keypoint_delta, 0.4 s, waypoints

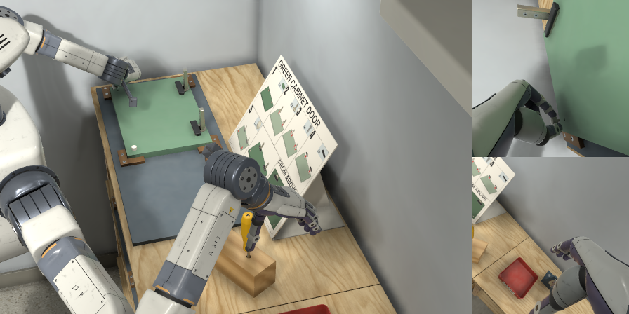R 73 982 1032, 0 100 0, 86 0 51, 96, tips 15 -12 123, 21 106 124, 4 106 125, -13 107 122, -28 104 102. L -361 1273 2001, -50 71 50, -71 0 -71, 4, tips 17 -31 125, 16 -56 126, 7 -44 67, -10 -41 60, -21 -41 54. Base. Camera 1328, 0 61 79, 100 0 0

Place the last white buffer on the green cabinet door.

R500500500 L500512501503501502496501495t501494499i501505498m500500500r500500499l500500499 B500500500
